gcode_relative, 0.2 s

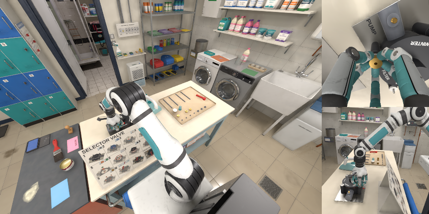R 651 145 101, 1 0 -100, 20 -98 0, 22, tips 0 -18 146, 17 -5 145, 12 16 146, -11 15 146, -17 -6 145. Base. Head -33 44. Camera 12 143 856, 59 -39 -70, -55 -83 0

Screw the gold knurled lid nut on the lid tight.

G91 G1 X0.1 Y-0.3 Z-0.1 A-0.1 B0.1 C-22.5 S6.9
